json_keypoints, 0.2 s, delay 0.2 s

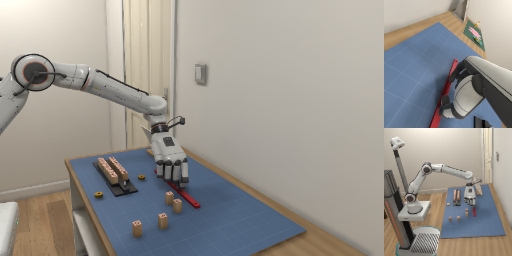R 698 -5 18, 0 2 -100, 9 -100 -2, 26, tips 23 33 157, 23 99 156, 9 61 96, -14 57 86, -30 56 78. Base. Camera 344 -891 489, 41 87 -26, 91 -42 3
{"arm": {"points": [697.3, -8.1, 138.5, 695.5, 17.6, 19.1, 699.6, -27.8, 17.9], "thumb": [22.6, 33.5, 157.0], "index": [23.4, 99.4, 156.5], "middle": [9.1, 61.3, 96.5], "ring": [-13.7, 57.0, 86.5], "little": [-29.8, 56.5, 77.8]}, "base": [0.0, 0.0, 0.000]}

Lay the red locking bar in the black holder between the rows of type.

{"arm": {"points": [692.1, -3.2, 165.5, 690.7, 15.2, 45.9, 693.5, -15.7, 45.1], "thumb": [23.8, 41.4, 153.6], "index": [24.3, 91.4, 154.3], "middle": [9.1, 61.4, 91.4], "ring": [-14.2, 58.4, 81.4], "little": [-30.3, 58.4, 72.9]}, "base": [0.1, 0.0, 0.000]}
